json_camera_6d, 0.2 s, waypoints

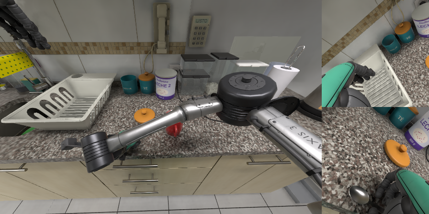R -134 175 432, 0 77 64, 14 -63 76, 9, tips 18 30 106, 18 64 107, 6 44 74, -10 40 66, -22 39 60. L -301 -125 230, 0 78 63, 2 63 -78, 96, tips 15 12 123, 21 -106 124, 4 -106 125, -13 -107 122, -28 -104 102. Camera 1307, 0 -78 -63
{"right": {"position": [-0.134, 0.175, 0.432], "rotation": [-0.991, -0.084, 0.106, 0.135, -0.633, 0.762], "gripper": 0.009, "thumb": [0.018, 0.030, 0.106], "index": [0.018, 0.064, 0.107], "middle": [0.006, 0.044, 0.074], "ring": [-0.010, 0.040, 0.066], "little": [-0.022, 0.039, 0.060]}, "left": {"position": [-0.301, -0.125, 0.230], "rotation": [1.000, -0.014, 0.021, 0.025, 0.631, -0.775], "gripper": 0.096, "thumb": [0.015, 0.012, 0.123], "index": [0.021, -0.106, 0.124], "middle": [0.004, -0.106, 0.125], "ring": [-0.013, -0.107, 0.122], "little": [-0.028, -0.104, 0.102]}}

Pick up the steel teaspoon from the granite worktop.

{"right": {"position": [-0.134, 0.180, 0.436], "rotation": [-0.991, -0.085, 0.106, 0.135, -0.633, 0.762], "gripper": 0.010, "thumb": [0.018, 0.029, 0.107], "index": [0.018, 0.065, 0.107], "middle": [0.006, 0.044, 0.075], "ring": [-0.010, 0.040, 0.066], "little": [-0.022, 0.039, 0.060]}, "left": {"position": [-0.301, -0.125, 0.229], "rotation": [1.000, -0.014, 0.021, 0.025, 0.632, -0.775], "gripper": 0.096, "thumb": [0.015, 0.012, 0.123], "index": [0.021, -0.106, 0.124], "middle": [0.004, -0.106, 0.125], "ring": [-0.013, -0.107, 0.122], "little": [-0.028, -0.104, 0.102]}}
